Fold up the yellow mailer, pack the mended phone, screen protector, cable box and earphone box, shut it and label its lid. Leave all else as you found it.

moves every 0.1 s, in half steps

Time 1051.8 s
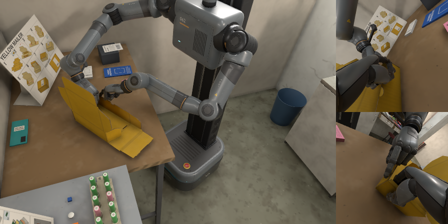C547 R415724474493599490584501446003t517535623i524555623m506554622r486543556e437649562 L439721473469593482591523466000t535423594i530389620m506460564r487463559e556688434

R503524505t502520492i499492497m500494497r500500501
R503524503t500505499i500498500m500499500
Rt500499500i500501500m500501500 Li500501500
R503524505503500497500t500499500i500502500m500502500 Li500502500
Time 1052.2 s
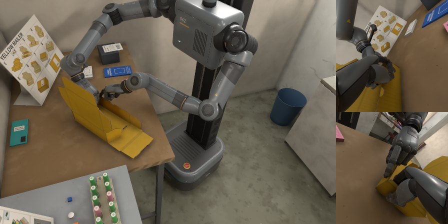C547 R415724474493599490584501446007t517532624i524556623m506555622r486543555e437648561 L439721473469593482591523466000t535423594i530390620m506460564r487463559e556688434

Rt500499500i500503500m500503500
Rm500503500
Rt500500499i500501500r500500502 Li500501501
R499520508i500501500 Li500501501
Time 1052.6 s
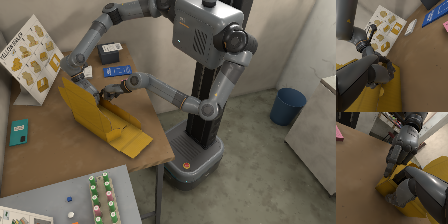C547 R416724474493599490584501446012t517530624i525559624m506558622r486543554e437649561 L439721473469593482591523466000t535423594i529391620m506460564r487463559e556688435

Rt501499499i500503500m500503500r500500504
Rt500497499i501507500m500506501r500499506
Rt500496500i501508501m500507502r500498511 Li500501500
Ri501507501m500505502r500498512 Li500500499
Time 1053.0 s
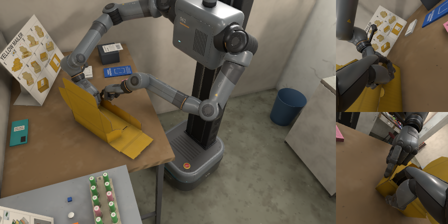C547 R416724474493599490584501446023t517527623i525567624m506565624r487541557e437649562 L439721473469593482591523466000t535423594i529392621m506460564r487463559e556688434

Rt500499501m500504501r500499512 Li500499500
Ri500499500r500500511 Li500499500
Rm500501500r500499513
Rr500500514 Li500499500
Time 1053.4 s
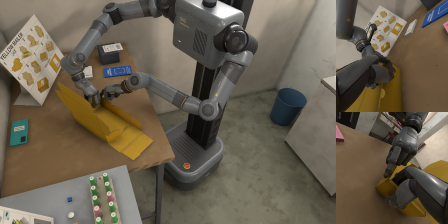C547 R416723474492599489584501446025t517526624i525568625m506568624r487539562e437648562 L439721473469593482591523466000t535423594i529391621m506460564r487463559e556688434

Rr500501514
R501530504r500503513 Li500499499
R501528504t500496500i500504500m500504500r500504513 Li500498499
R501524503t500495500i500505500r500504513 Li500499499
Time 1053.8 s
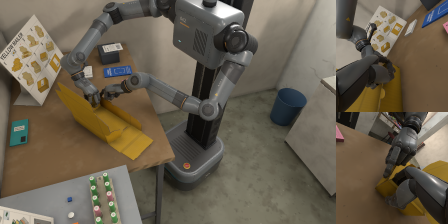C547 R415722475492599489584500446029t517525624i526570625m506570624r487539566e437648563 L439721474469593482591523466000t535423594i530390620m506460564r487463559e556688435

R501518503t500496500r500504512
R504510501506498494500t500495500i500504500m500505500
R504504499504498493500m500504500
R504500499502498494500r500504509 L497502495
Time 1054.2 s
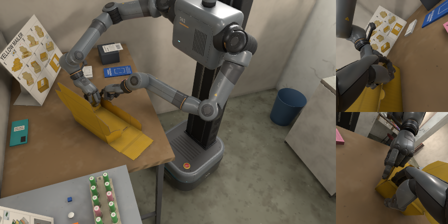C547 R415721475495599489584498446039t517519624i526575625m506575624r487541573e437648563 L439721474469593482591523465000t535423594i530390620m506460564r487463559e556688434

R503500499502498494500r500502506
R502502501r500501501
R501504503r500500499 Li500500501
Rr500500498 L500502500
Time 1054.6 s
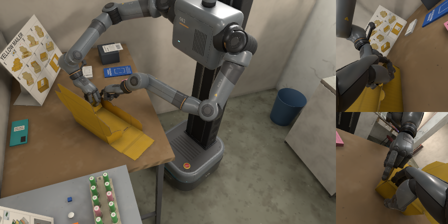C547 R416721475497599489584496446040t517519624i526576625m506575624r487542574e437648562 L439721473469593482591523466000t535423594i530390621m506460564r487463559e556688434

R499504502502500501500r500498500
R499504502i500499500r500499500 Li500499500
Rr500499499 Li500498499
Rr500499499
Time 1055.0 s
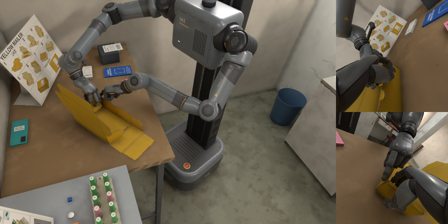C547 R416721475497599489584497446040t517519624i526575625m506575624r487540572e437648562 L439721473470594482591523466000t535423594i530389621m506460564r487463559e556688435

Rr500499498
Rr500499498
R497506495502504501500t500501500r500501496 Li500501500
R494510481505510504500t500507499i500496499m500497499r500501496
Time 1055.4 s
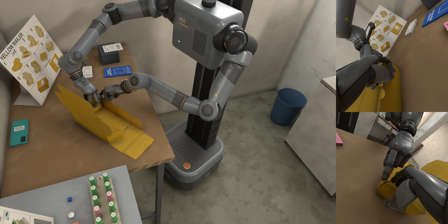C547 R415721474496599490583498444039t517519624i526575625m506575624r487540568e437648562 L439721473470594482591523466000t535423594i530388620m506460564r487463559e556688435

R493514477505510504500r500500497 L498500499i500502500
R499518485t500506499r500500497
R502522494i500498500m500498500 Li500501500
R500524500t500503500i500497500m500498500r500501500
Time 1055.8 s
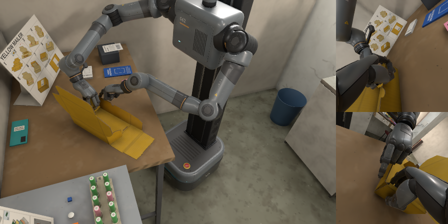C547 R415723471494599491581500442030t517526623i526572624m506572624r487540561e437649560 L439721473469593482591523466000t535423594i530390620m506460564r487463559e555688435

R497526501t501504500i500497500m500497500 L497502497
R497526501503500499500i500497500m500497500r500500502 L496502494
R497524503t500505499i500497500m500497500 L494502494
Rt500507499i500496500m500496500
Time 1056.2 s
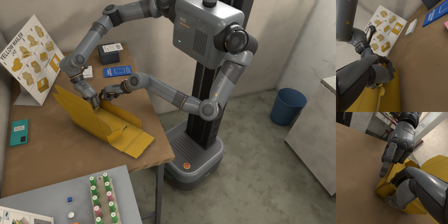C547 R415724471493599490581500442025t517527623i526569624m506569624r487542558e437650559 L439721473469593482591523466000t535423594i530390620m506460564r487463559e555688434

R496522505t500508498i500496499
Rt501509498i500495499m500496499
Rt501511498i500495499m500496499r500499504
R499520504m500496499
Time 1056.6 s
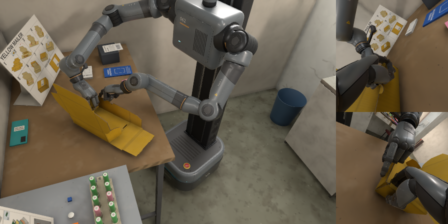C547 R414724471492599491581501442020t517529623i525565624m506566623r487542557e437650560 L438721473469593482591523466000t535423594i530390620m506460564r487463559e555688434

R499518504t501512497i500495499m500495499r500500503
R499516502t501514496i500494499m500495498
R499514502t501515496i499494499m500494498
R501510503t501516495i499494498m500494498
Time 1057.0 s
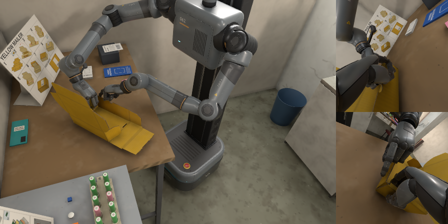C547 R414724472493599491581501442016t517531623i525563624m506563623r487542557e437650559 L438721473469593482591523466000t535423594i530390620m506460564r487463559e555688434

R502508501t502517495i499493498m500494498r500499503
R501506503t502518494i499493498m500494498r500499502 L498502499
R501502503t502519494i499493498m500494498
R502500501498500493500t503520493i499492498m500493498
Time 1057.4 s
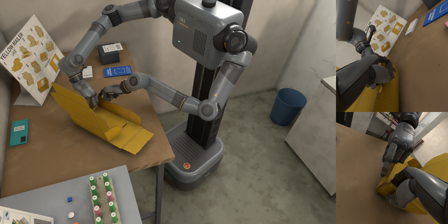C547 R414724472494599491581500442014t517532623i525562623m506562623r487542558e437649560 L438721473470593482591523466000t535423594i530390620m506460564r487463559e555688434

R503498499496500492500t503522493r500500501
R502496501496500492500t503522492i499490497m500492497
R502496501496500492500t503523492i499489497m500491497
R501496498496500492500t502523491i499488496m500491496
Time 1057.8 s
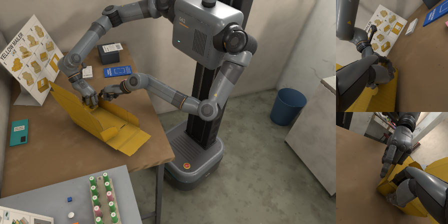C547 R414723472498599488581494442011t518533623i525561624m506560623r486543558e437650560 L438721473470594482591523466000t535423594i530390620m506460564r487462559e555688434

R501496498496500492500t502525490i499488496m500491496r500499500
R501496498t502526489m500491496r500500499
R500496500499500496500t503527489i499487495e499494497
hold
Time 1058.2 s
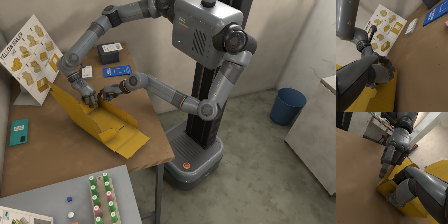C547 R415723471501599487581491443010t518534623i525561624m506559623r486543557e437650559 L438721473470594482591523466000t535423594i530390620m506460564r487462559e555688434

R500498500
hold
hold
R503500497503500503500 L509502499
R506502494508500509500 L514502496
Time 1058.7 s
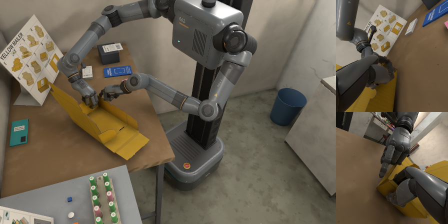C547 R415723471500599488582493443009t518535623i525561624m506559623r486544557e437650559 L439721473470594482591523466000t535423594i530390620m506460564r487462559e556688434

R508504494509500511500 L513500492
R508508494509500511500 L510500491
R505508497506500506500
R502508501 L501500498
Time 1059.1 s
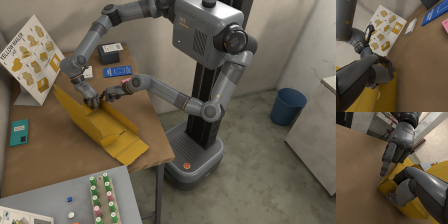C547 R416724470492599494582503442008t518535623i525561624m506559623r486543556e437648559 L441721471470594482591523466000t535423594i530390620m506460564r487462559e558688433

Rt502526489i499486495m500491496r500499500 L494500494
R500506500 L489500488
L489500488
L491500490
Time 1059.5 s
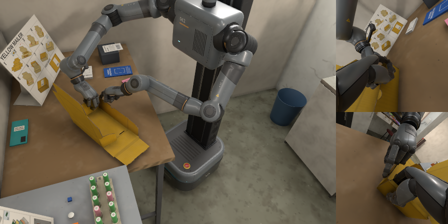C547 R416724470492599493582503442008t518535623i525561624m506559623r486543556e437649559 L439721470470594482591523465000t535423594i529391621m506460564r487462559e557687432

L491500489i500500501
Li500499500
hold
Li500497499
Rt501523490i499489496m500493497
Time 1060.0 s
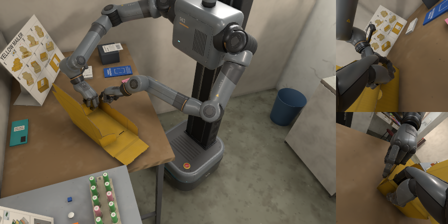C547 R415724470492599493582503442008t517535623i525561624m506559623r486543556e437649558 L439721469469594483590523464000t535423594i529392621m506460564r487462559e557687432

Rt500516494i499492497m500497499
Rt500511496i500494498m500499499 Li500497499
Rt499508497i500496499m500501500
R503508503t499506498i500497499 Li500496499
